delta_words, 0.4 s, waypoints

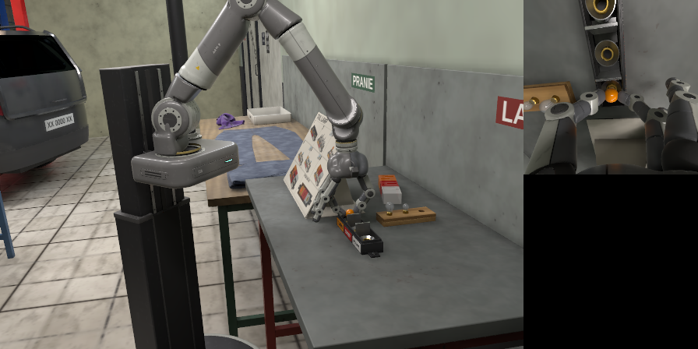R 226 474 1233, 4 100 0, -100 4 2, 19, tips 0 -21 175, 30 100 175, 0 21 177, -30 100 175. Base. Camera 533, -2 28 96, 100 6 0

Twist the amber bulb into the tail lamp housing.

R down 1 cw 18 close 15t500511497i500500500m500480493r500500500
